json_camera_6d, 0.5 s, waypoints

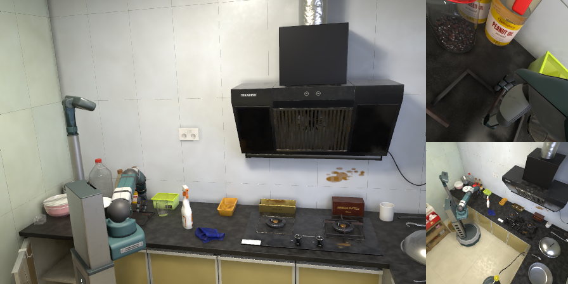R -498 469 2481, -13 98 -15, 23 17 96, 63, tips 15 7 125, 21 86 125, 4 86 125. Base. Camera 1041, -5 -97 -23
{"arm": {"position": [-0.498, 0.469, 2.481], "rotation": [-0.966, -0.089, 0.243, 0.225, 0.175, 0.958], "gripper": 0.063, "thumb": [0.015, 0.007, 0.125], "index": [0.021, 0.086, 0.125], "middle": [0.004, 0.086, 0.125]}, "base": [0.000, 0.000, 0.000]}

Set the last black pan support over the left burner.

{"arm": {"position": [-0.498, 0.469, 2.481], "rotation": [-0.966, -0.086, 0.245, 0.227, 0.174, 0.958], "gripper": 0.040, "thumb": [0.016, 0.029, 0.123], "index": [0.021, 0.070, 0.124], "middle": [0.004, 0.077, 0.124]}, "base": [0.000, 0.000, 0.000]}
